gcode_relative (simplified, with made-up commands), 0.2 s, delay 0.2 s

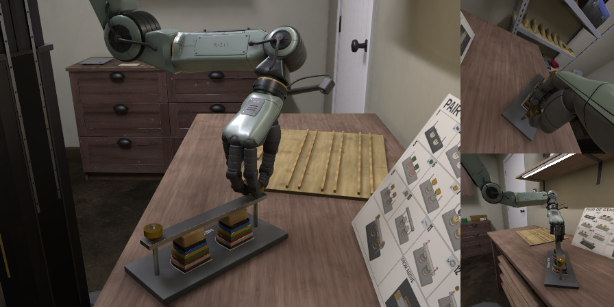R 565 -180 105, 1 0 -100, -40 -92 0, 21, tips 18 35 148, 31 73 150, 9 76 150, -14 52 67. Base. Camera 737 -925 452, -27 90 -35, 96 28 -2

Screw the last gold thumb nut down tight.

G91 G1 X-0.2 Y0.0 Z0.3 A0.0 B0.2 C-8.9 S5.2
M100 (thumb) -0.6 0.1 1.0
